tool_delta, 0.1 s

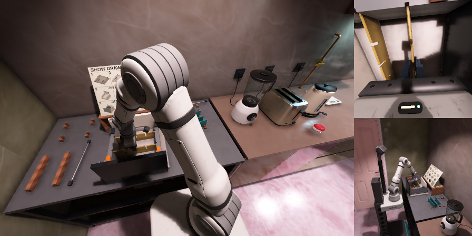R -230 618 381, -1 100 1, 21 1 -98, 15. Base. Camera 739, 0 71 70, 100 0 0

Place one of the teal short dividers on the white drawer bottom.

R509495469500500500500 B500500500
